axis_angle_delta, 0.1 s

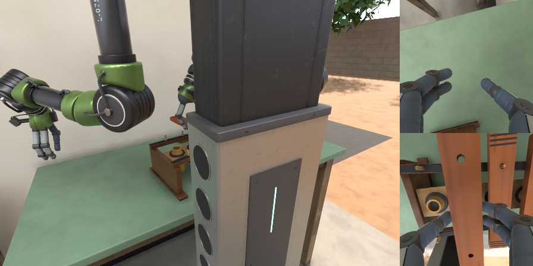R 286 -33 204, 1 -1 -100, 16 -99 1, 40, tips 0 -28 145, 12 29 146, -12 29 146. L 381 440 172, 0 0 -100, 96 -27 0, 44, tips 0 31 146, 12 -30 147, -12 -30 147. Base. Camera -415 262 475, 84 -39 -38, -44 -90 -4

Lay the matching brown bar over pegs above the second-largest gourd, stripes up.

right position: -0.7 0.3 -2.4; rotation: 0.84 0.49 0.25 0.7; gripper: 2.5; thumb: 0.0 2.0 -0.7; index: 0.0 -1.8 -0.5; middle: 0.0 -1.8 -0.5
left position: 0.0 0.0 0.0; thumb: 0.0 0.0 0.0; index: 0.0 0.0 0.0; middle: 0.0 0.0 0.0
base: 0.0 0.0 0.0
